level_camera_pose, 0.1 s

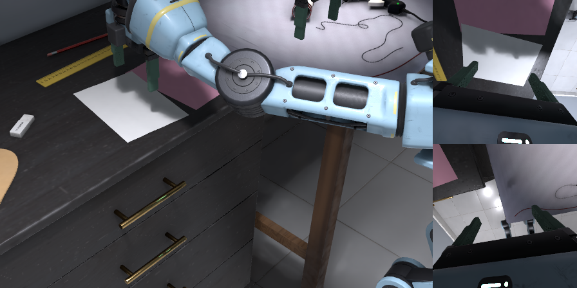R 227 620 1201, 0 100 0, 68 0 73, 110. L -145 667 1069, 1 100 0, 64 -1 -77, 110. Camera 780, 1 62 78, 100 -2 0
R557655550500600500568500573110 L464667517501600500564499423110

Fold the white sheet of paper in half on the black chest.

R557655550500600500568500574110 L462678520500600500564500423110
